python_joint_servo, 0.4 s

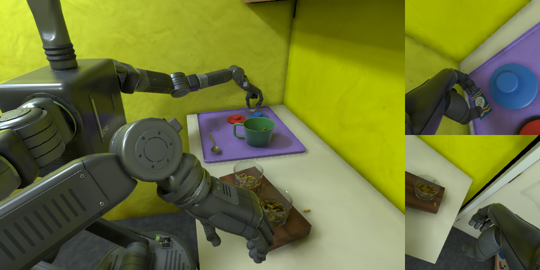R joints 96 89 -82 130 -107 71 -136, 393 -350 208, -1 0 -100, 100 0 -1, 40, tips 15 19 124, 21 75 125, 5 74 125, -12 74 122, -27 77 109. L joints 60 44 -27 42 45 -56 -8, 626 573 45, -2 12 -99, -98 -19 -1, 32, tips 15 -23 124, 23 -70 125, 6 -70 125, -10 -40 66, -21 -39 60. Torso joints 274. Base. Camera 364 -582 541, -3 87 -50, 100 -1 -8
right.servo_j([1.678, 1.550, -1.425, 2.269, -1.874, 1.241, -2.376])
right.gripper.move(0.040)
right.move_thumb(0.015, 0.019, 0.124)
right.move_index(0.021, 0.075, 0.125)
right.move_middle(0.005, 0.074, 0.125)
right.move_ring(-0.012, 0.074, 0.122)
right.move_little(-0.027, 0.077, 0.109)
left.servo_j([1.039, 0.760, -0.477, 0.726, 0.777, -0.984, -0.142])
left.gripper.move(0.032)
left.move_thumb(0.015, -0.023, 0.124)
left.move_index(0.023, -0.070, 0.125)
left.move_middle(0.006, -0.070, 0.125)
left.move_ring(-0.010, -0.040, 0.066)
left.move_little(-0.021, -0.039, 0.060)
torso.move(0.274)
base.move(0.000, 0.000, 0.000)

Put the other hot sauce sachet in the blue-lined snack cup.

left.servo_j([1.041, 0.748, -0.476, 0.688, 0.780, -0.959, -0.163])
left.move_thumb(0.015, -0.024, 0.124)
left.move_ring(-0.010, -0.041, 0.066)
left.move_little(-0.021, -0.039, 0.059)
